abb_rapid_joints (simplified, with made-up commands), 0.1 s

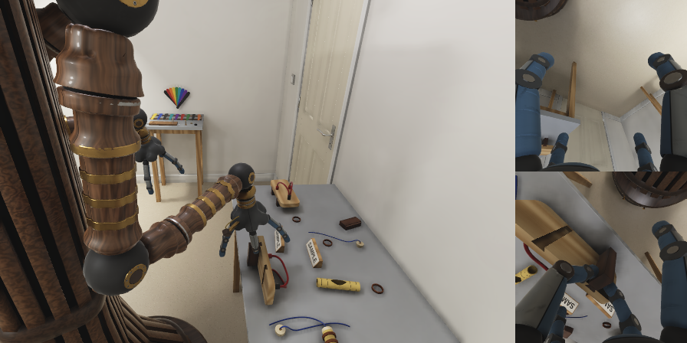R joints -19 -13 -8 110 -11 -90 -41, 442 -87 91, 18 -9 -98, 38 92 -2, 15, tips 0 -19 178, 116 0 177, 0 15 177, -116 0 177. L joints -8 -51 21 140 2 -76 -32, 239 425 190, 23 25 -94, -87 48 -8, 195, tips 0 110 179, 110 0 179, 0 -110 179, -110 0 179. Torso joints 605. Base. Camera 29 -699 757, 49 75 -45, 85 -52 6
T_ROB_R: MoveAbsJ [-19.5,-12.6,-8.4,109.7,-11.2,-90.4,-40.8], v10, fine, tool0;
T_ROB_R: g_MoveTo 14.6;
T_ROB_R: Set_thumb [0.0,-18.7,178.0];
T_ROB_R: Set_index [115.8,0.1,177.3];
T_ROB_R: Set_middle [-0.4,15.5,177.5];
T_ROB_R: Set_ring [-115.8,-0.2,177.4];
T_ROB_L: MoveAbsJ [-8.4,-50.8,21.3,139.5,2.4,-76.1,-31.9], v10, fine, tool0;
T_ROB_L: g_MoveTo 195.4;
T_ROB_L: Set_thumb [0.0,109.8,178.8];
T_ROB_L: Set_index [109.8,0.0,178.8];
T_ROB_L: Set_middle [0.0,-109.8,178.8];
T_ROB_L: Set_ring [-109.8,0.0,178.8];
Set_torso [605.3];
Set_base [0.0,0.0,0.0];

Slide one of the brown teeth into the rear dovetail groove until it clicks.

T_ROB_R: MoveAbsJ [-19.5,-12.6,-8.5,109.2,-11.4,-90.0,-40.7], v20, fine, tool0;
T_ROB_R: g_MoveTo 0.6;
T_ROB_R: Set_thumb [0.0,13.7,155.1];
T_ROB_R: Set_index [115.7,0.1,177.4];
T_ROB_R: Set_middle [-0.2,-28.8,140.2];
T_ROB_R: Set_ring [-115.6,-0.2,177.5];
